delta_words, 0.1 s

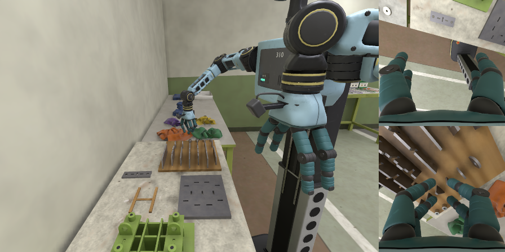R -19 442 1114, 0 100 0, -72 0 70, 18, tips 19 -18 131, 19 17 131, -19 17 131, -19 -17 131. L 178 191 306, 0 100 0, -23 0 97, 112, tips 19 66 131, 19 -66 131, -19 -66 131, -19 66 131. Base. Camera 583, -1 35 94, 100 3 0

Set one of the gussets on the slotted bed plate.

R right 2 down 20 away 18 ccw 13 open 1t500500500i500500500m500500500r500500500 L right 0 tipaway 0 B500500500
